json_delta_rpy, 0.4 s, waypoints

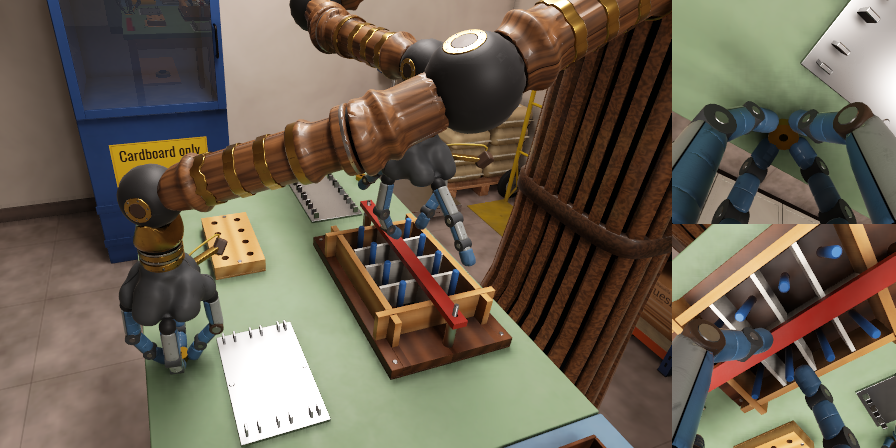R 419 67 999, -3 1 -100, 98 20 -2, 37, tips 0 -28 179, 145 0 157, 0 28 179, -145 0 158. L 841 125 872, 0 1 -100, -99 13 0, 22, tips 0 20 179, 21 0 179, 0 -21 179, -21 0 178. Base. Camera 829 722 1475, -32 -78 -53, -94 35 5

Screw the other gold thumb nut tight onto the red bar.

{"right": {"position": {"x": -21.9, "y": -92.0, "z": 20.2}, "rotation": {"roll": -0.1, "pitch": -0.3, "yaw": 6.4}, "thumb": {"thumb_x": 0.0, "thumb_y": 0.6, "thumb_z": 0.1}, "index": {"index_x": -0.4, "index_y": 0.0, "index_z": 0.6}, "middle": {"middle_x": 0.0, "middle_y": 0.4, "middle_z": 0.2}, "ring": {"ring_x": -0.1, "ring_y": 0.0, "ring_z": -0.1}}, "left": {"position": {"x": -13.3, "y": 3.4, "z": 36.1}, "grip": 0.03, "thumb": {"thumb_x": 0.0, "thumb_y": -12.3, "thumb_z": -6.9}, "index": {"index_x": -19.0, "index_y": 0.9, "index_z": -11.0}, "middle": {"middle_x": 0.9, "middle_y": 19.0, "middle_z": -10.9}, "ring": {"ring_x": 17.9, "ring_y": -0.1, "ring_z": -9.9}}}
